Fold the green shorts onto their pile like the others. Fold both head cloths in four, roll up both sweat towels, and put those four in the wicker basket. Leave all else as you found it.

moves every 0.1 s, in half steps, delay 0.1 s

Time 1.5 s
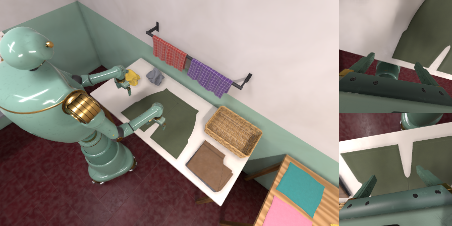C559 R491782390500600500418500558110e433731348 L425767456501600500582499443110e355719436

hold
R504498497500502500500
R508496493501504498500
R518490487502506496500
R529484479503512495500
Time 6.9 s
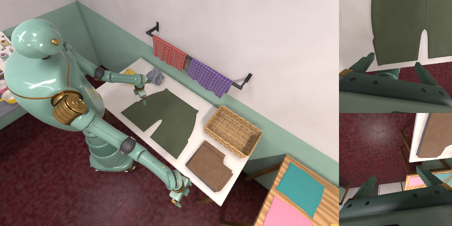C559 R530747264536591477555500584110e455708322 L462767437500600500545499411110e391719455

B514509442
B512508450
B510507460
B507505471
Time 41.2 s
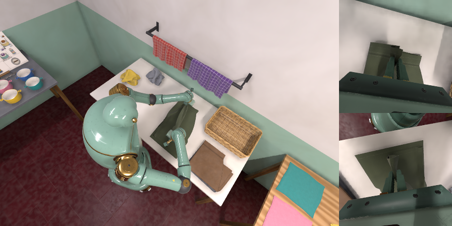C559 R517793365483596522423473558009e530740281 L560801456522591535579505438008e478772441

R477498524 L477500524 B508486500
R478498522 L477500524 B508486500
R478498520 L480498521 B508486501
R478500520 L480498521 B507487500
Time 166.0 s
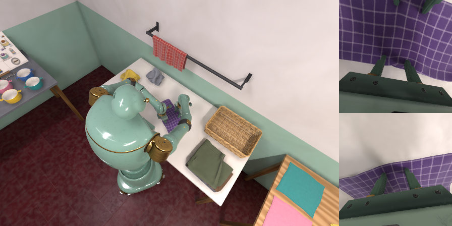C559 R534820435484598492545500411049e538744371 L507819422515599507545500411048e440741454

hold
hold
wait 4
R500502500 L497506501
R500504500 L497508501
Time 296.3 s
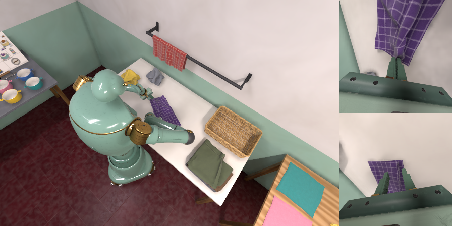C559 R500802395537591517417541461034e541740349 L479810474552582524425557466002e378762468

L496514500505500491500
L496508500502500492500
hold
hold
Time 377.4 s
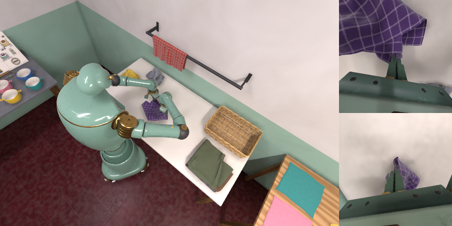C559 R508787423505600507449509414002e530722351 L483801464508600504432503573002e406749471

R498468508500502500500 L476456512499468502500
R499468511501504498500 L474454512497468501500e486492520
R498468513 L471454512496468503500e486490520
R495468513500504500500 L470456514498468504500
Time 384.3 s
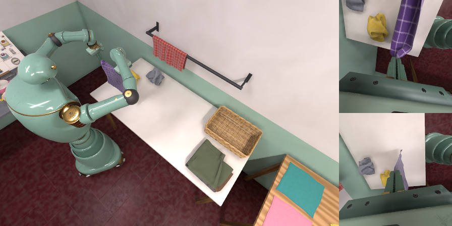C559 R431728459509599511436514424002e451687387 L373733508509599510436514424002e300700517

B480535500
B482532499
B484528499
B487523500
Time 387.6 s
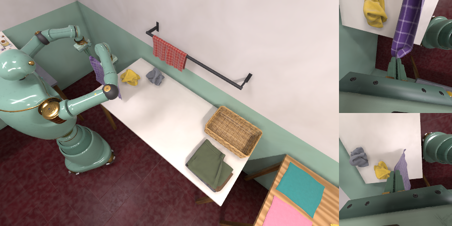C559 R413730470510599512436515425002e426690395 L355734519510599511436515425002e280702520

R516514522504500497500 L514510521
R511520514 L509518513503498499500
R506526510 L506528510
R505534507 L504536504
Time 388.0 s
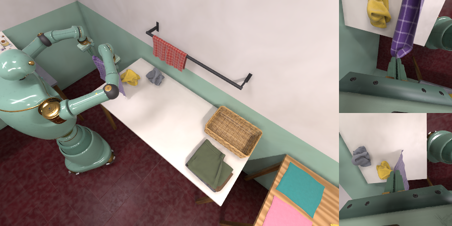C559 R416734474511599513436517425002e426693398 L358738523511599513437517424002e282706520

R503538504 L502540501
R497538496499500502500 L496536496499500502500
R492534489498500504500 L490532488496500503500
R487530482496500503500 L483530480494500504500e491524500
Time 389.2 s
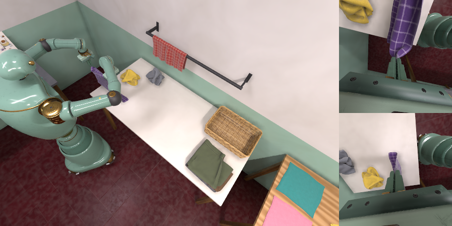C559 R407755464504600504436505424002e428703393 L349758512503600504436504424002e276717520

R480524474495500506500 L478524473493500505500
R478524473493500505500 L478524473495500506500
R477524475493500505500 L478522473495500506500
R477524475493500505500 L478522473493500505500
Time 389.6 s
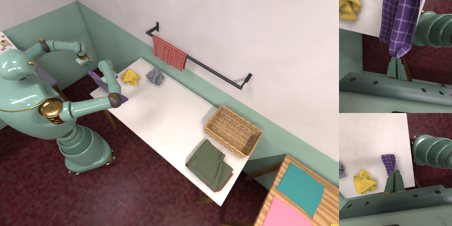C559 R402761458499600499436498424002e429706391 L343764506498600498436498424002e273719520

R478524473493500505500 L478522473493500505500
R478522473493500505500 L477524475493500505500
R480522474495500506500 L479524476493500505500
R479524476495500506500 L480522474493500505500
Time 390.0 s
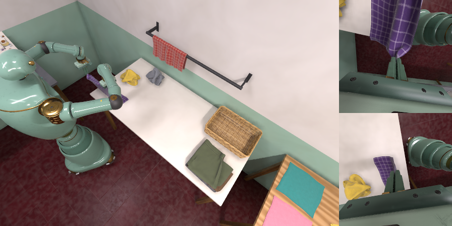C559 R397766452495600494436492424002e429708389 L339770500494600493436491424002e271722520

R480524474493500505500 L478522473495500506500
R478524473493500505500 L478522473495500506500e491520495
R478524473493500505500 L477522475493500505500
R478522473493500505500 L477522475493500505500
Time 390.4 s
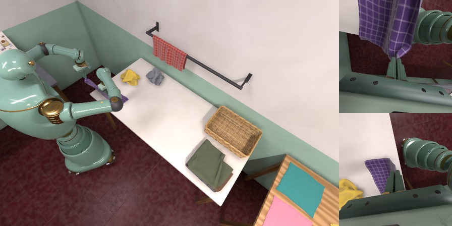C559 R393771447491599489436486424002e429711388 L334774495491599489436485424002e269725519

R477522475492500507500 L480522474493500505500
R477522475492500507500 L480522474493500505500
R478522473495500506500 L478522473495500506500
R478522473495500506500 L476522472495500506500
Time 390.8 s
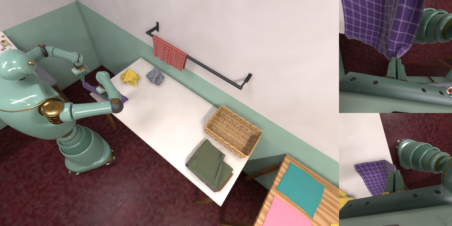C559 R388776441486598484437479425002e429714387 L330780490487598484437479425002e267728518

R478522473493500505500 L476520472493500505500
R478522473493500505500 L478522473493500505500
R478522473493500505500e498524490 L478522473493500505500
R478522473496500504500 L476522472493500505500
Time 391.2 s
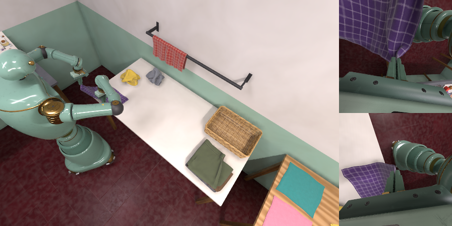C559 R382782435482596479438472427002e429719385 L324785483482596479438472427002e265732517

R476522472496500504500 L476520472495500506500
R477518470493500505500 L476516472495500506500
R477512470493500505500 L476512472493500505500
R474508471496500504500 L476508472494500504500
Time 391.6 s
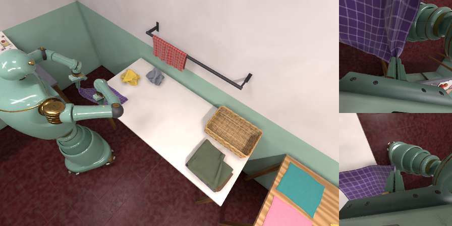C559 R377786428478594474439466428002e429722383 L319789477478594474439466428002e262734516

R476504472496500504500 L477504470496500503500
R479502476 L480500474496500503500
R481502479496500503500 L483500480496500503500
R488500485 L487500487
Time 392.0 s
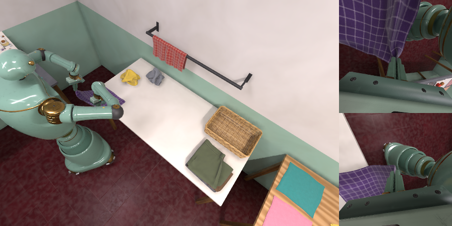C559 R373787423476593472440463429002e429723381 L314790471476593472440463429002e260735516

R494498490 L491500491499500502500
hold
R498500499
hold
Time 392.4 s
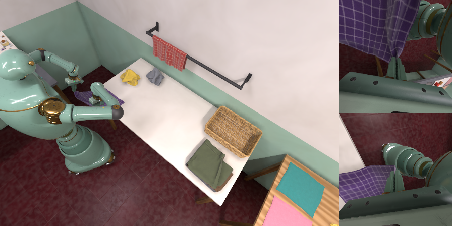C559 R372787422476593472440463429002e429723381 L313790470476593471440462429002e260735516

hold
hold
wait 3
R502498501 L502498501e499506497
R504498504 L504498504
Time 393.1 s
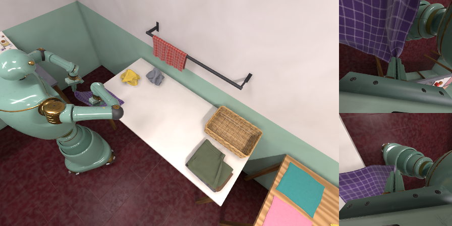C559 R372787422476593472440463429002e429723381 L314790471476593471440462429002e260736515

R510498512 L509498509
R514498516 L512498515501500498500
R520498522503500499500 L517498520
R523496525504500497500 L520498523503500499500
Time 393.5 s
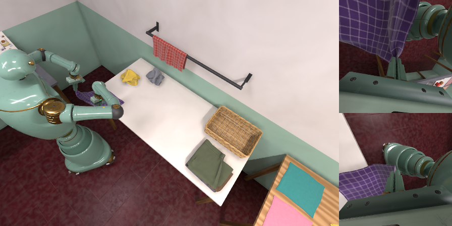C559 R375787425476593472440463429002e429723382 L316790474476593471440463429002e261736516

R524496528 L522498527504500497500
R525498531502500496500 L524498528
R525500531504500497500 L522500527503500499500
R526502529504500497500 L520500526503500499500
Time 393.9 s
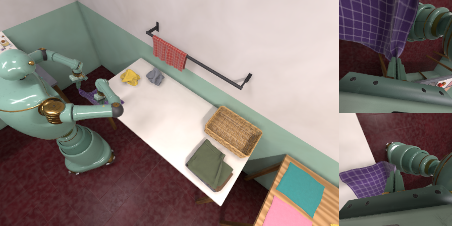C559 R381786432478594474439466428002e428722385 L322789480477594473440465429002e265734516

R524502528 L523502525504500497500
R523504530504500497500 L525504526
R526506529 L522506527504498497500
R526508529 L522506527
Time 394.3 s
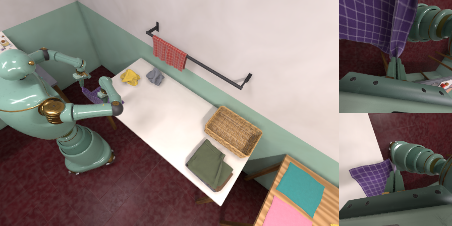C559 R386787439479595475439467428002e428722387 L327790486479594475439467428002e267734516

R524510528504500497500 L520508526502500496500
R522510527 L520510526
R522512527504500497500 L521512524503500499500
R522516527 L521512524504500497500e515512492
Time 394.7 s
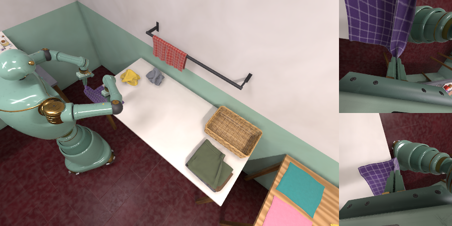C559 R392790445480595477439470427002e426723391 L332793492480595476439469427002e271735515

R522518527 L520514523504500497500e511516492
R520520526502500496500 L520518523
R521522524 L518520522503500499500
R520524523504500497500 L518520522504500497500
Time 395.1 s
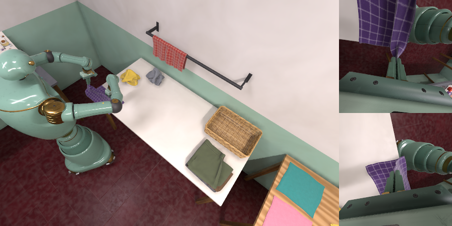C559 R397795451481596477438471427002e424726395 L336797497481595477439470427002e274738513

R519524521 L517522520
R517524520504500497500 L515522519504500497500
R515526519504500497500 L516524517
R516528517504500497500 L514526516502500496500
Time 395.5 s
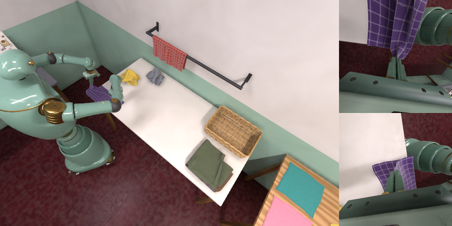C559 R400801456483596479438473426002e421729398 L340802501482596479438472426002e277741511

R514530516504500497500 L512526515504500497500
R512530515 L511526514504500497500
R509526513 L508524511
R507522508504500497500 L507520508
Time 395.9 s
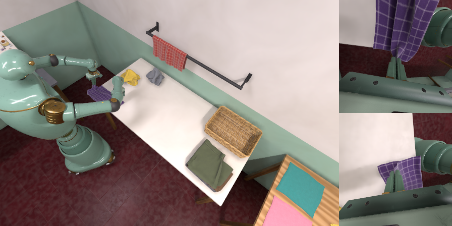C559 R403807459483597480438474426002e418733401 L342808505483597480438474426002e280744509

R504516504 L504514504503500499500
R503508504 L501508503
L500502500501500498500
L500500500
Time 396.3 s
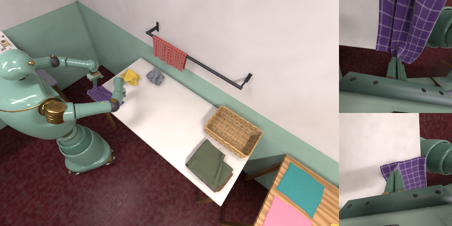C559 R404810460484597482438476426002e418734401 L343810505484597481438475426002e281745508

hold
hold
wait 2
R500504500 L500502500
R502510501 L502506501
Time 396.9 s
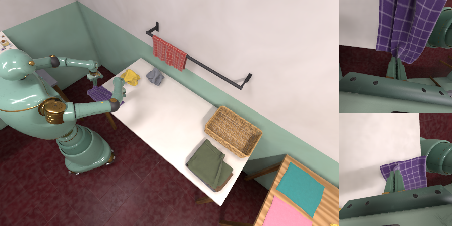C559 R404810460484597482438476426002e417735401 L343810506484597481438476426002e280745508

R502514501 L503512504
R502518501 L503516504
R501522503 L501518503
R501520503 L501518503
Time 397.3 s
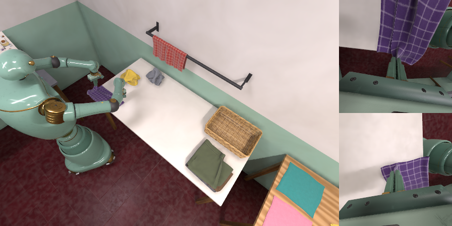C559 R405814460484597482438476426002e416737402 L344813506484597481438475426002e282746507

R500516500 L500514500
R500510500500500500513 L500508500500500500513
R501504503 L502502501
R504498504500500500523 L504498504501500498525
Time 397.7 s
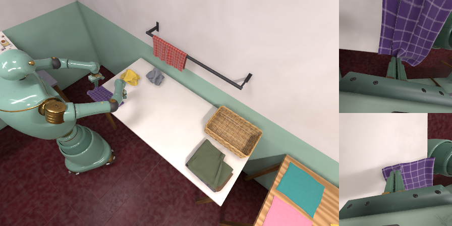C559 R405817461484597482438476426007e415738403 L344816507484597481438475426005e282747506

R505494507501500498500 L505496507
R507492508504500497510 L505492507504500497510
R507484508504500496500 L506484505506500496500
R505474507507500495505 L504474504507500495505
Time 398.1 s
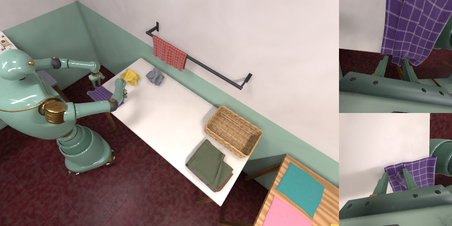C559 R406816462485597483437478425040e415737403 L345815508486597483437478425040e282746507

R503462504508500493500 L500462500508500493500
R500454500509500491500 L496456498508500493500
R498470499507500495500 L496470496506500496500
R501490498
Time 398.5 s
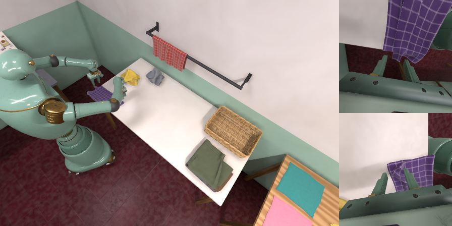C559 R407808463491599489436486424045e419733400 L345807508491599489436486424045e278744510

L500500500500500500500
hold
B499500500
B491500500
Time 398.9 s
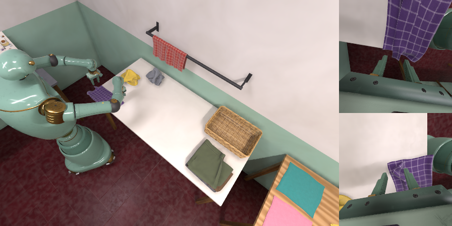C559 R407807463491599490436486424045e419733399 L345807508491599489436486424045e278744509

B477500500
R496496496 B462499500
B452499501
B449499501
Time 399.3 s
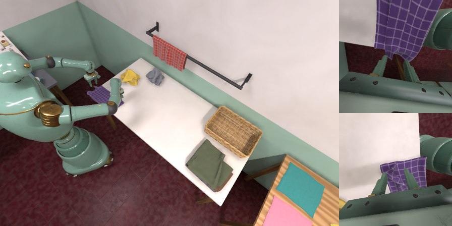C559 R401808456491599489436486424045e413733392 L340807501490599489436485424045e272744502

B452499500
B460499500
B474499500
B489499500
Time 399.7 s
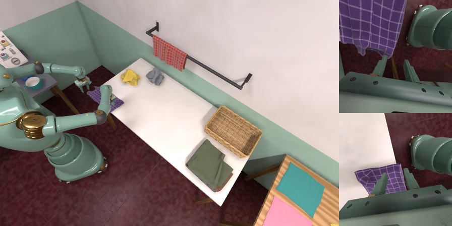C559 R387807438491599490436487424045e399733374 L325806483491599490436486424045e258744484

hold
hold
hold
hold
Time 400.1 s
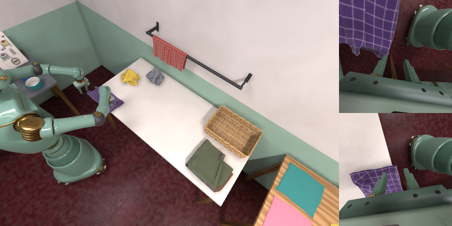C559 R386808438491599490436486424045e398733374 L325807483491599489436486424045e257744484

hold
hold
hold
hold
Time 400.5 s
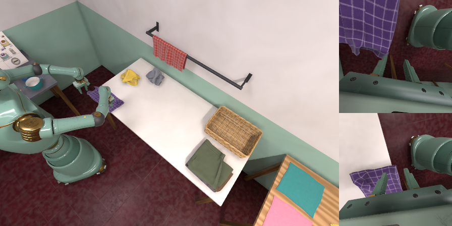C559 R386807438491599490436486424045e398733374 L325807482491599489436486424045e257744484

R496498498503500499500 L499498497503500499500
R496500496504500496500 L499500497504500496500
R491500491508500493500 L496500494509500491500
R487500491513500488500 L495500493513500488503
